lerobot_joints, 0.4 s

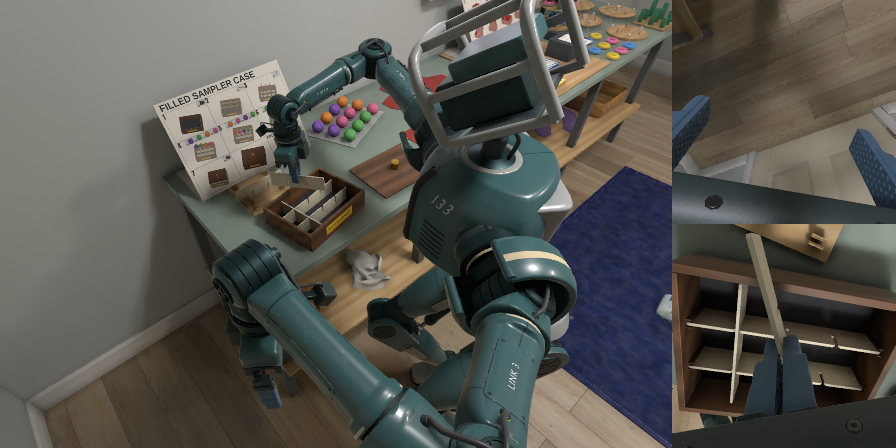R joints 119 69 -121 112 -80 85 59, 396 -336 121, -5 1 -100, -33 -94 1, 2. L joints 125 58 -103 106 -67 101 -131, 408 274 268, 0 0 -100, 0 100 0, 110. Torso joints 265. Base. Camera 314 570 842, -2 -70 -71, -100 6 -4
{"right_j1.pos": 119.0, "right_j2.pos": 69.5, "right_j3.pos": -120.9, "right_j4.pos": 112.3, "right_j5.pos": -80.0, "right_j6.pos": 85.1, "right_j7.pos": 59.0, "right_grip.pos": 2, "left_j1.pos": 124.8, "left_j2.pos": 57.9, "left_j3.pos": -102.5, "left_j4.pos": 106.2, "left_j5.pos": -67.3, "left_j6.pos": 101.4, "left_j7.pos": -131.4, "left_grip.pos": 100, "t1.pos": 264.5, "forward.pos": 0.0, "left.pos": 0.0, "turn_left.pos": 0.0}

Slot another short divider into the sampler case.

{"right_j1.pos": 119.7, "right_j2.pos": 72.7, "right_j3.pos": -120.2, "right_j4.pos": 119.6, "right_j5.pos": -79.1, "right_j6.pos": 85.6, "right_j7.pos": 80.3, "right_grip.pos": 0, "left_j1.pos": 124.8, "left_j2.pos": 57.9, "left_j3.pos": -102.5, "left_j4.pos": 106.2, "left_j5.pos": -67.4, "left_j6.pos": 101.4, "left_j7.pos": -131.4, "left_grip.pos": 100, "t1.pos": 264.5, "forward.pos": 0.3, "left.pos": 0.1, "turn_left.pos": 0.0}
